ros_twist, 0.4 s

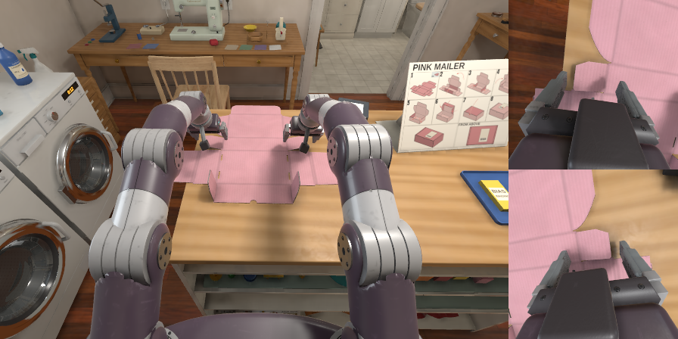R 705 -161 912, 47 3 -88, 0 -100 -3, 94. L 715 153 914, 47 -6 -88, -4 -100 4, 94. Base. Head 0 47. Camera 24 0 1482, 68 0 -73, 0 -100 0

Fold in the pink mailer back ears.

right_twist: {linear: {x: -0.001, y: 0.010, z: -0.037}, angular: {x: 0.00, y: 0.00, z: 0.00}}
right_gripper: {position: 0.094}
left_twist: {linear: {x: -0.001, y: -0.003, z: -0.039}, angular: {x: 0.00, y: 0.00, z: 0.00}}
left_gripper: {position: 0.094}
cmd_vel: {linear: {x: 0.000, y: 0.000}, angular: {z: 0.000}}
head: {pan: 0.00, tilt: 0.00}
